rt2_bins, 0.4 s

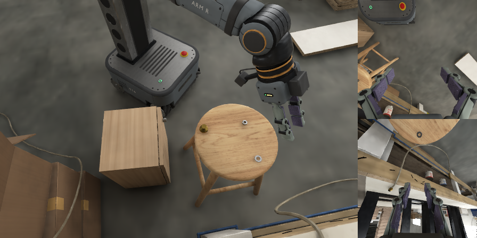R 731 -314 711, 61 -9 -79, 14 99 -1, 36. L 423 217 676, 0 0 -100, 0 100 0, 106. Camera 646 -616 1141, -28 36 -89, 82 57 -3

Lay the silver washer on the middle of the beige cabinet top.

0 128 128 119 128 128 128 169 128 128 119 128 128 128 0
